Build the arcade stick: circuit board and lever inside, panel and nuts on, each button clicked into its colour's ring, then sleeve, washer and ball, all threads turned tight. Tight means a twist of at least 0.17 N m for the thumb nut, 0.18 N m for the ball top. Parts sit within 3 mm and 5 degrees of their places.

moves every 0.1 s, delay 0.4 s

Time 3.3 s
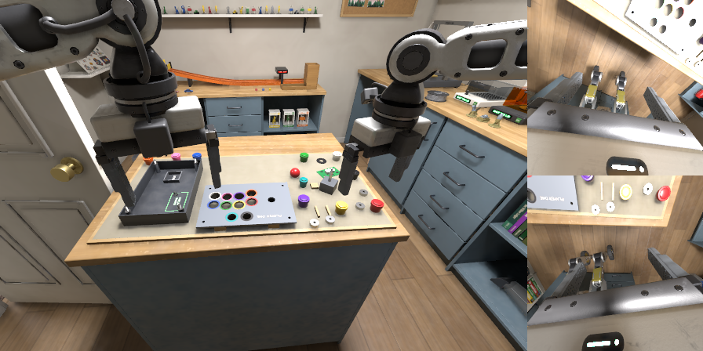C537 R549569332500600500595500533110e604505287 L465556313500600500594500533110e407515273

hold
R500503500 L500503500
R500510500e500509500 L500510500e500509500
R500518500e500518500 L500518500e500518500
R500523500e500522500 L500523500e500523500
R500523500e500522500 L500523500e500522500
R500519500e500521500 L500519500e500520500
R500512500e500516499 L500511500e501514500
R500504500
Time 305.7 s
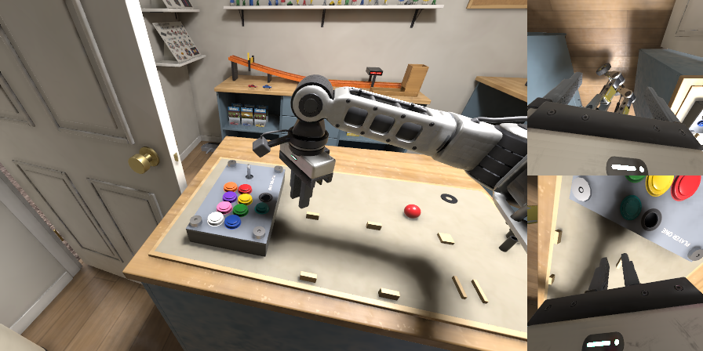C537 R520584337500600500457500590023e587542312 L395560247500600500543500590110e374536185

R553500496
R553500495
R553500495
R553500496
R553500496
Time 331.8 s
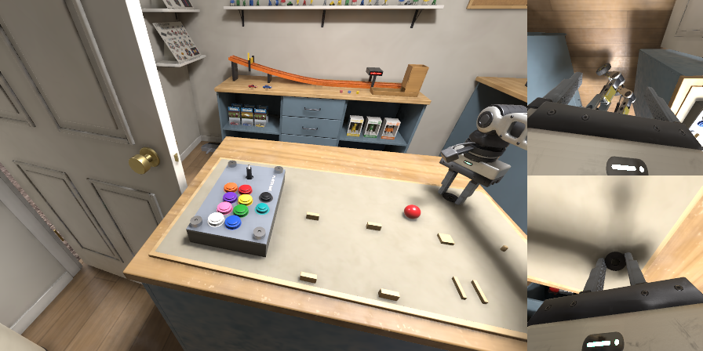C537 R623601360500600500461500592035e611540289 L395561247500600500543500590110e374536185

R453476503
R447487504
R445496504
R444500504
R444501504e488499516
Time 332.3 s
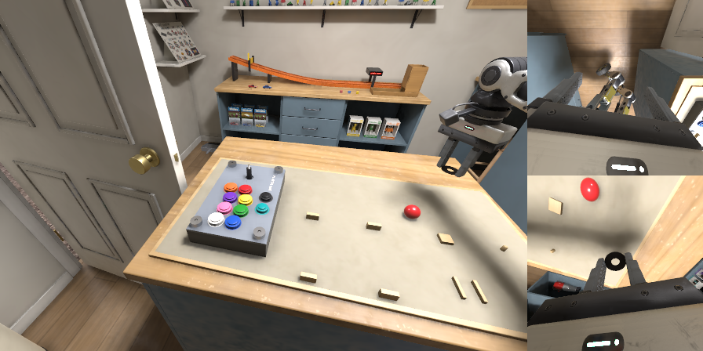C537 R610579361500600500461500592035e611536289 L395561248500600500543500590110e374536185

R444501504e486498518
R444500504e482499520
R444500504
R444500504
R445500504
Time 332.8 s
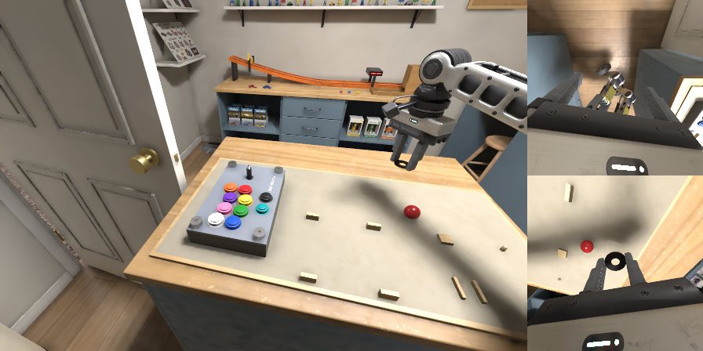C537 R580578363500600500461500592035e606537296 L395561248500600500543500590110e374536185

R445500504
R444500504
R444500504e465497520
R445500504
R445500504
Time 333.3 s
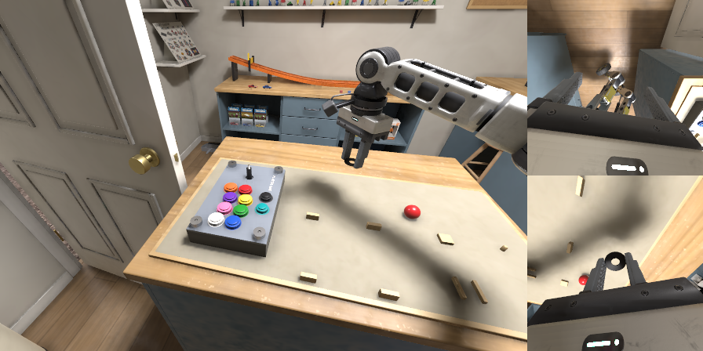C537 R550577366500600500461500592035e594537308 L395561248500600500543500590110e374536185

R444500504
R444500504
R445500504
R447500504
R451501504
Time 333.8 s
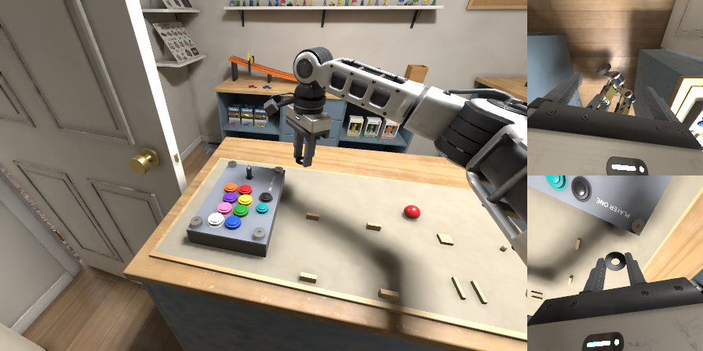C537 R519578368500600499461501592035e573536319 L395561248500600500543500590110e374536185

R466505502
R483509501
R495508501
hold
hold
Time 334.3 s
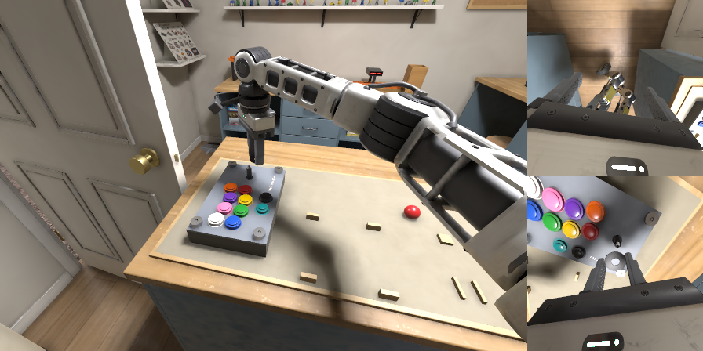C537 R491578370500600499461501592035e546535323 L395561247500600500543500590110e374536185

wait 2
R499504500
R497507500
R497508499
R499506499e502499500
R500504500
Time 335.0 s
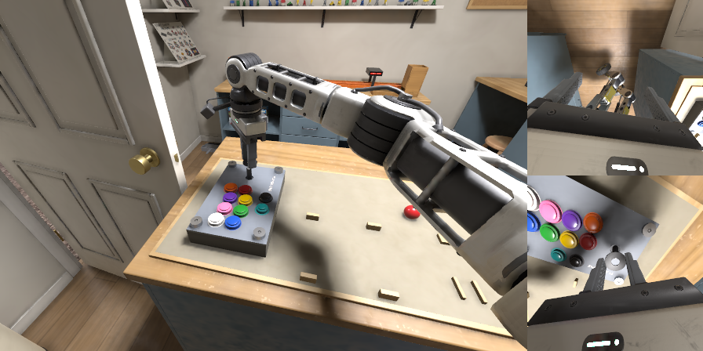C537 R489581370500600500461500592035e542536322 L395561248500600500543500590110e374536185

hold
R500501500
hold
hold
hold
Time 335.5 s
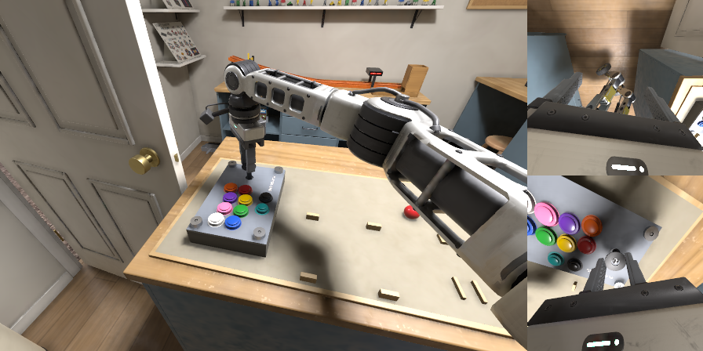C537 R488584370500600500461500592035e541536322 L395561247500600500543500590110e374536185

R500502500
R500504500
R500504500
R500504500
hold
hold
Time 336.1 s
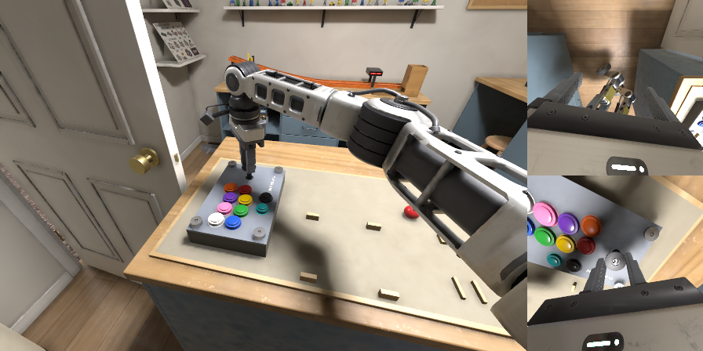C537 R488585370500600500461500592035e541537322 L395561248500600500543500590110e374536185

hold
R500504500
R500509500
R500512500
R500512500
R501511500
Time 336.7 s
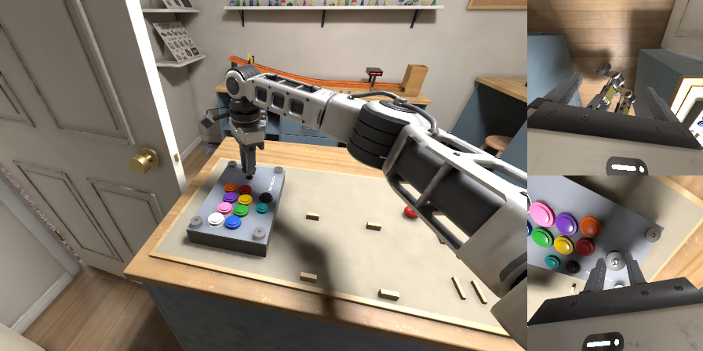C537 R488586370500600500461500592035e541538322 L395561248500600500543500590110e374536185

R501509500
hold
hold
R500501500500500500512
hold
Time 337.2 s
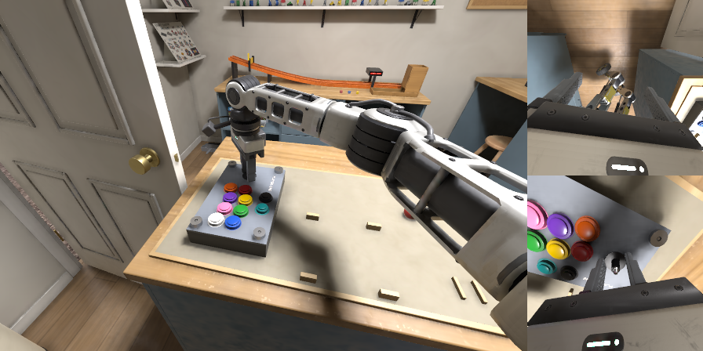C537 R488592370500600500461500592035e542541322 L395561248500600500543500590110e374536185

hold
hold
hold
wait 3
R500491500
R502478499
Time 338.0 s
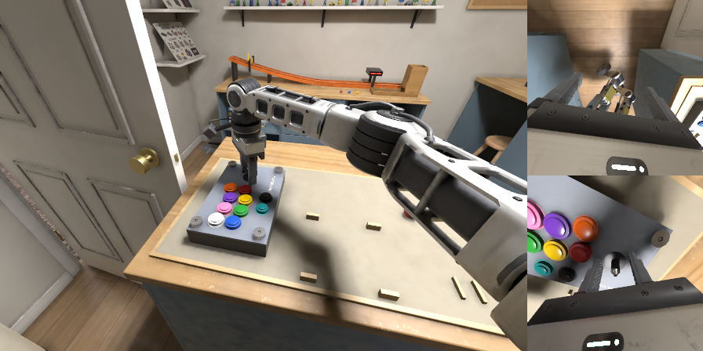C537 R488592370500600500461500592046e542541322 L395561248500600500543500590110e374536185

R511464497500500500503
R523460495
R536470492
R546483489e551496496
R552493488e556499492
R553498487
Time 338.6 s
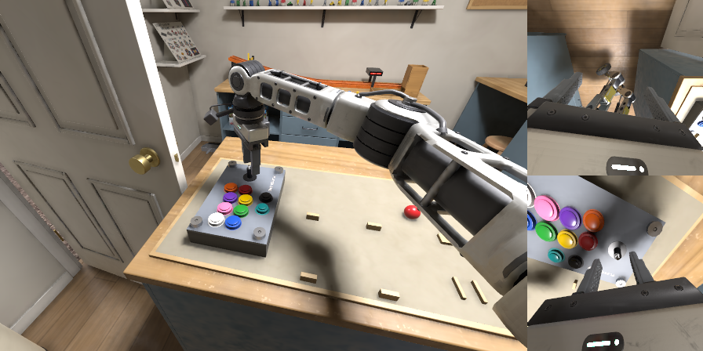C537 R490584369500600500461500592050e544537323 L395561248500600500543500590110e374536185

R553501487
R553501487
R553500487
R553500487
R553500487
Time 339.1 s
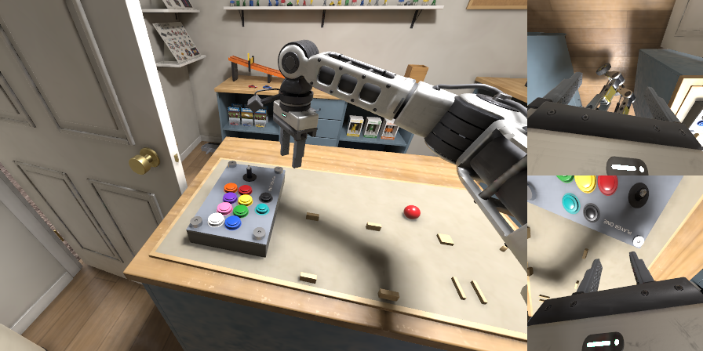C537 R517575363500600500461500592050e570535320 L395561248500600500543500590110e374536185

R552500487
R552500487
R553500488
R553500488
R552502487
